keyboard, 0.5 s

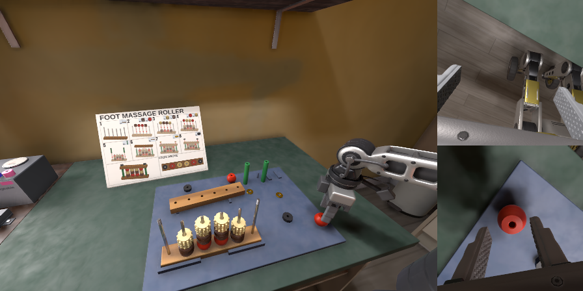R 324 416 313, 0 100 0, -45 0 -89, 46. L -366 201 -6, 0 100 0, 88 0 48, 110. Base. Camera 1218, 0 51 86, 100 0 0

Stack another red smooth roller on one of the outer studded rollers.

R> a1 f34 s2
